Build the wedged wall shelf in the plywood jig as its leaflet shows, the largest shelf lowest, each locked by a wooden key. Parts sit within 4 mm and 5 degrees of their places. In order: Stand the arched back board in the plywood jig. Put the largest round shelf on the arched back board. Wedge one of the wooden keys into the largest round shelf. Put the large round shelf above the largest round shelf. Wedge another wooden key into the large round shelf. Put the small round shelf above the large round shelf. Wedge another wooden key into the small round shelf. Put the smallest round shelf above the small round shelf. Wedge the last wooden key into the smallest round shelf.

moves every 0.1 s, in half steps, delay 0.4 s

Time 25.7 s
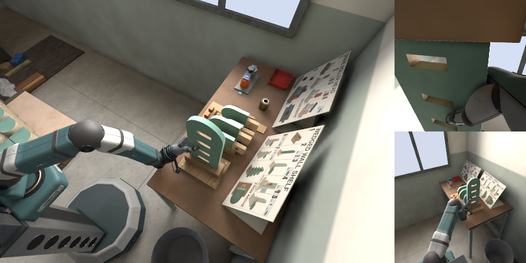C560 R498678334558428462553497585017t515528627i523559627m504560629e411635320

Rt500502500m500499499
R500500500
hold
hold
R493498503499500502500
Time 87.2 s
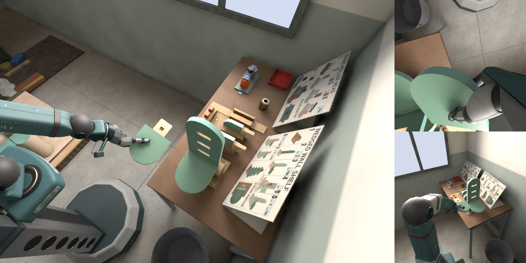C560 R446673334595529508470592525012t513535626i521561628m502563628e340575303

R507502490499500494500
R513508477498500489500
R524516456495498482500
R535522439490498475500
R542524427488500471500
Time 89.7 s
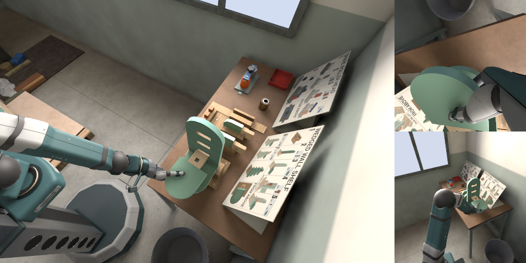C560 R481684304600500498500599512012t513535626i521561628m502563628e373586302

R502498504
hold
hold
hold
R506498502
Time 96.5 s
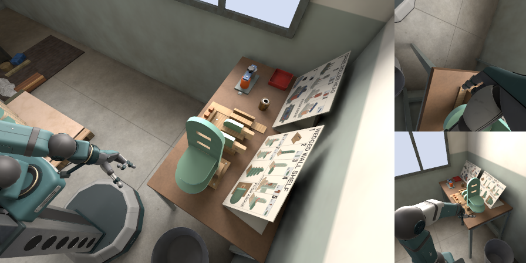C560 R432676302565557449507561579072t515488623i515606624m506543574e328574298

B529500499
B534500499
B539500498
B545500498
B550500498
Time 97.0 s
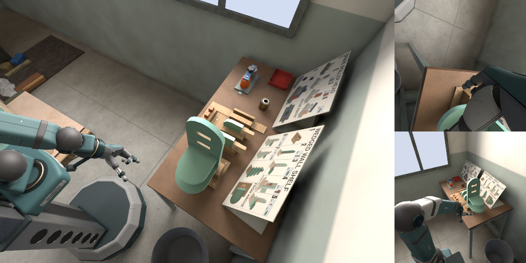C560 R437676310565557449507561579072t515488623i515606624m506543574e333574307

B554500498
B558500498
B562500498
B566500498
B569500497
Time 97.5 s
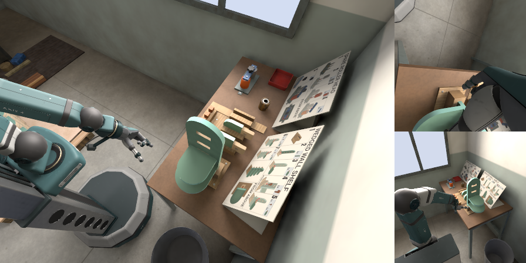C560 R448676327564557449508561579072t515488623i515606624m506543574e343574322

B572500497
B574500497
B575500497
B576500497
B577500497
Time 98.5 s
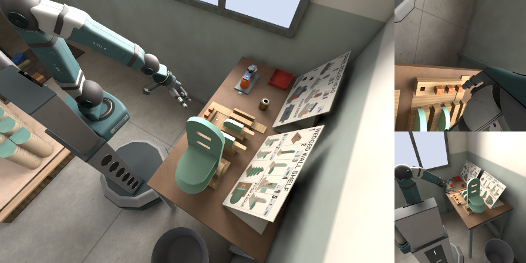C560 R489676391563557448509561578072t515488623i515606624m506543574e385574390

B571500498
B568500498
B564500498
B561500497
B557500498
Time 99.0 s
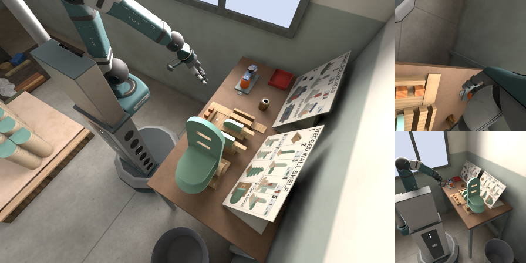C560 R510676423563557447510561578072t515488623i515606624m506543574e406574423

B553500498
B549500498
B544500498
B538500499
B532500499
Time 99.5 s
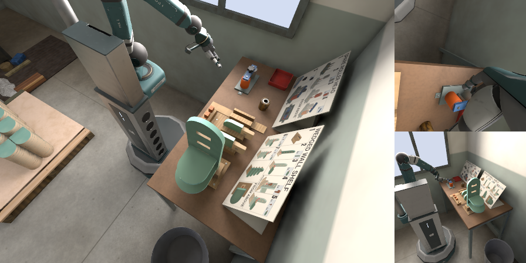C560 R527676448562557447510561578072t515488623i515606624m506543574e424574449

B527500499
B521500499
B515500500
B509500500
hold
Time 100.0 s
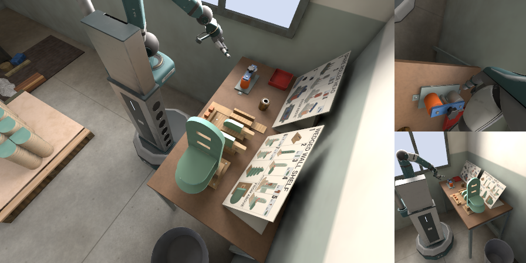C560 R538676463562557446511561578072t515488623i515606624m506543574e434574465

hold
hold
B500500500
hold
hold
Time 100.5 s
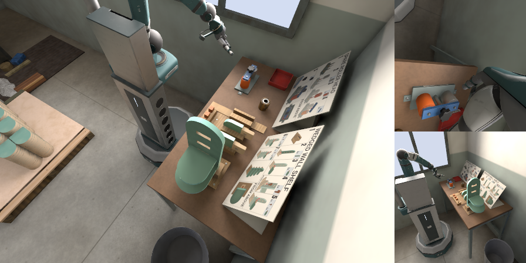C560 R540676467562557446511561578072t515488623i515606624m506543574e437574468

R496502488504508501500t500504501i500492502
R491504477507518500500t500512502i500482502
R487506465511526502500t500511501
R482508457513532502500t500513500i500488500
R481508452513534502500t500510500i500490500
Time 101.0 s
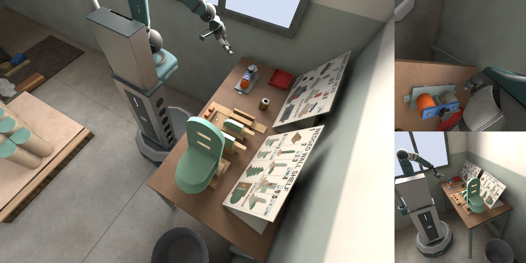C560 R540677466561558445513561578070t515488623i515604624m506543574e437574468

R480508451514536500500t500511500i500489500
R482508450513536499500t500512500i500489500
R482510450513536499500t500511500i500489500
R482510450513536499500t500510500i500495500
R482508450513536499500t500509500i500496500
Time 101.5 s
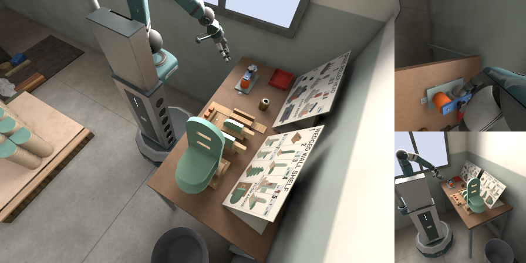C560 R535679455544565438534552578041t515507625i515581626m506543574e435574468

R482508450513536499500t501507499i501489498m500500499
R481508452511534498500t500502500i500498500m500501500
R481508452512536496500t501509498i501490498
R482508450512536496500t499500500i499505500m500500501
R482508450512536496500i499504500
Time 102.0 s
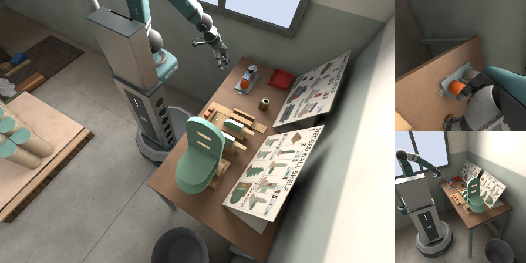C560 R530681443524572435559542569020t515521624i516570625m506543574e435574469

R482508450510536495500t499497501
R482508450512536493500
R481508449510536492500
R480508451510536492500
R480508451510534492500
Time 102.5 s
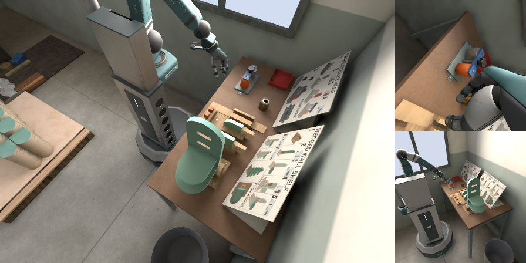C560 R524684432506579439580532550019t515523624i515570625m506543574e437574469

R480508451510534492500
R481508449510536492500
R480508451510536492500
R480508451508534491500
R480508451508534488500
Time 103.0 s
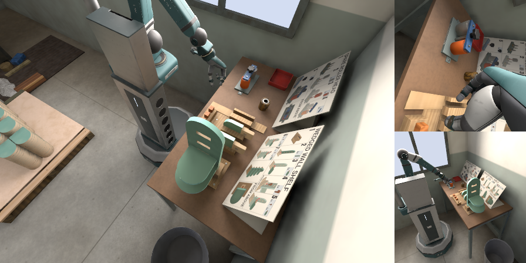C560 R520686421495584446593523528019t515523625i515571625m506543574e438574468

R478508450508536488500
R478508450508536488500
R478508450508534488500
R476508449506534487500
R475510450507534486500
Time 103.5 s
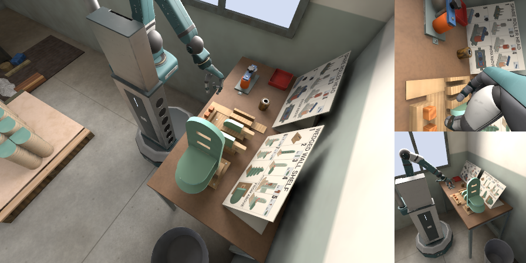C560 R514689408487590459599512495019t515523625i515571625m506543574e442574465

R476514449507534486500
R476518449504532486500
R476538453502524489500
R479554463497516493500
R486554474
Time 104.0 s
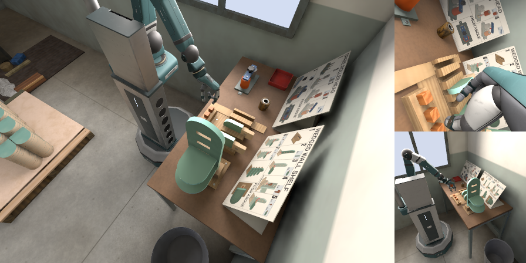C560 R509691398487594469595503468019t515523625i515571625m506543574e445574462

R491538485496502499500
R494518491
R498506496
hold
hold
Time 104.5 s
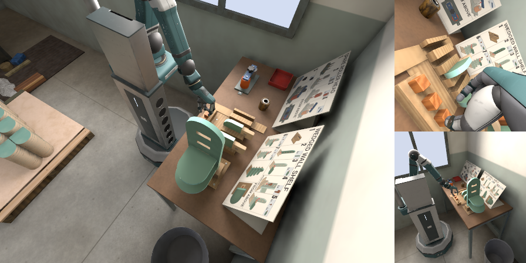C560 R505703388488595471588496453019t515523625i515571625m506543574e454578449

R497510498500502500500
R496522495
R497530491
R496532488
R495530490497502501500
R495526492
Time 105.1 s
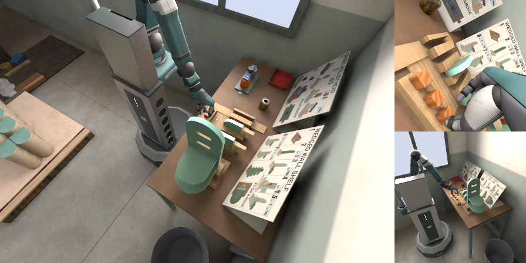C560 R504704388488595470588496453019t515523625i515571625m506543574e455578448

R498516496
hold
hold
hold
Rt500507500i500496500
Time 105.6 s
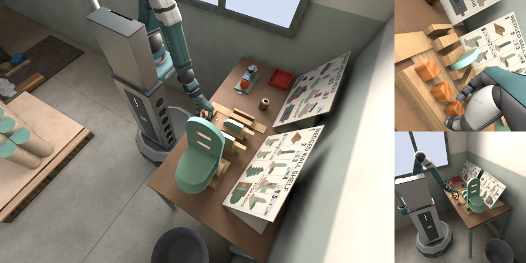C560 R503712385488594470587496452019t515523625i515571625m506543574e460582440

hold
hold
Rt500505500i500496500
Rt500505500i500496500
Rt500499500i500496500
Ri500498500
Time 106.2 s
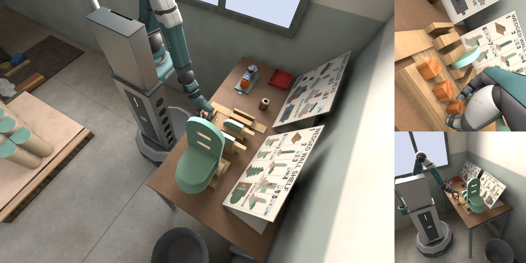C560 R503712385488594469587496452012t515528625i515568625m506543574e460582440

R500500500t500506498i500496499m500500499
Rt501513497i501492498m500500497
Rt502516495i502488496
Rt501513496m500500497
Rt501513496i502487496m500500497
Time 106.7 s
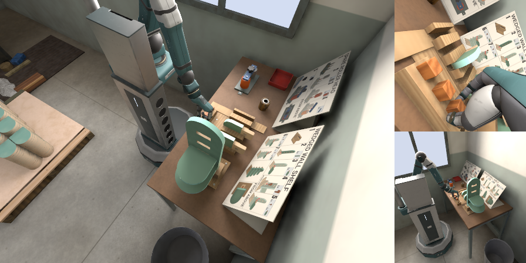C560 R503712385488594469587496452010t515529625i515564625m506543574e460582440

Rm500500497
Rm500500497
hold
R500492500m500500497
R500480500
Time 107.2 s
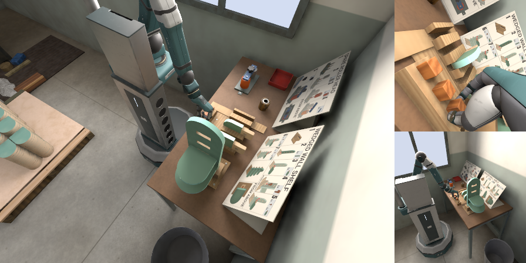C560 R503712385488594469587496452007t515532624i516564625m506543569e460582440

R500466500m500500497
R500456500
R500442500
R500426500m500501498
R504408498
R508398495502500501500
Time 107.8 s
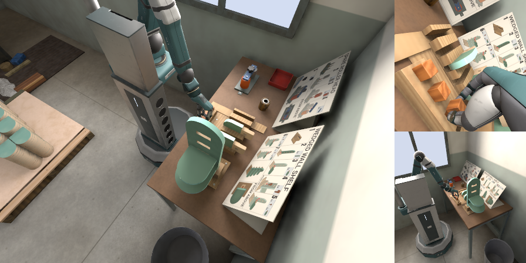C560 R503707385488594469587496452007t515532624i516564625m506543565e456579445

R521398485
R542408472503498499500
R561420461504498501500
R573432454504496501500
R577440452
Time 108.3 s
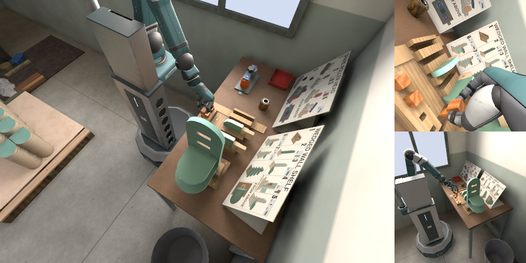C560 R504686384488595470588496452007t515532624i516564625m506544563e443574461

R574448453503498499500
R561458461503498499500
R544470473
R525482488501500498500
R509492497
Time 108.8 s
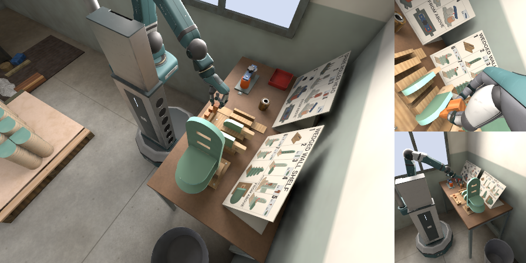C560 R519668375488595472589498454007t515532624i516564625m506544563e447575458

hold
hold
B496500500
B483500499
B467500499
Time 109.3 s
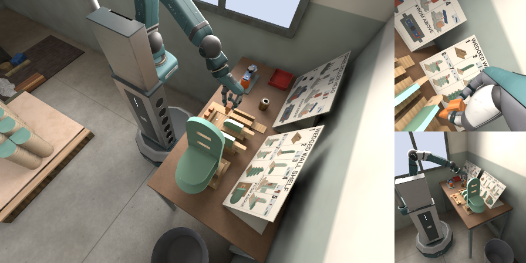C560 R529661368488596474589498454007t515532624i516564625m506544563e452577452

B455500498
B452500498
B457500498
B471500499
Rt502513496m500501500
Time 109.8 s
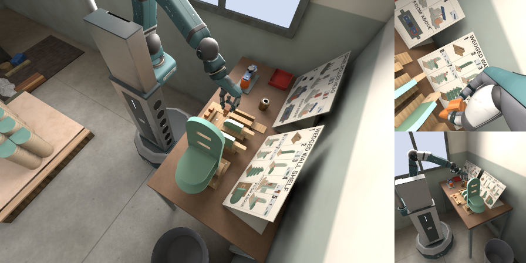C560 R523661361488596474589498454007t515532624i516564625m506544563e446577443

hold
hold
hold
hold
hold
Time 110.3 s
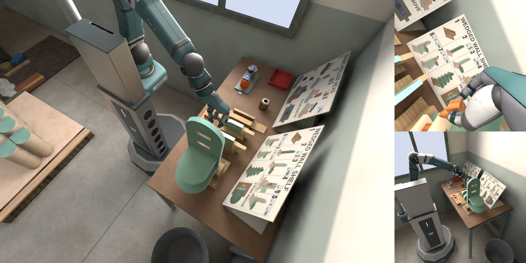C560 R515661348489596474589498454007t515532624i516564625m506545563e439577432

hold
hold
R493504488498502499500
R485508479495504497500
R475512465492506497500
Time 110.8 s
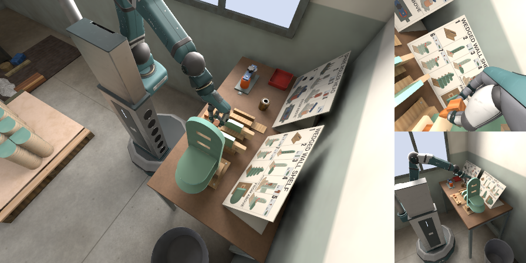C560 R515661348488596474589498454008t515532624i516564625m506545563e439577432

R471512457491506496500
R470516454491506496500
R472518458491506496500
R480522472494504498500
R490524486
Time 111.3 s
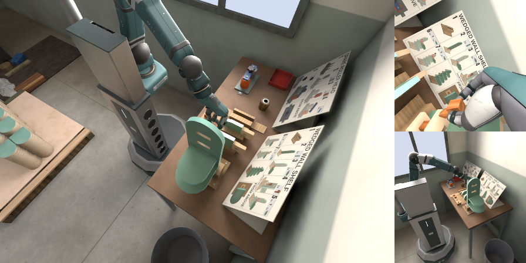C560 R512662344489595472587495452008t515532624i516564625m506545563e439577431

R496524495
R498524496
R498524499
R498522499
R500522500
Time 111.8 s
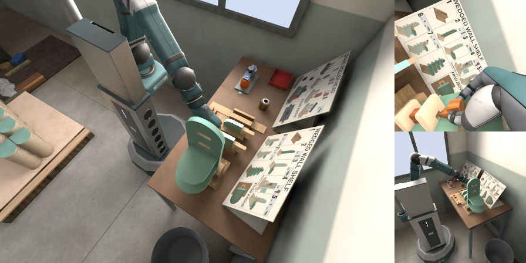C560 R507668335490594466585491448008t515532624i516564625m506545563e440578427

R500522500
R500522500
R500518500
R500510500
hold
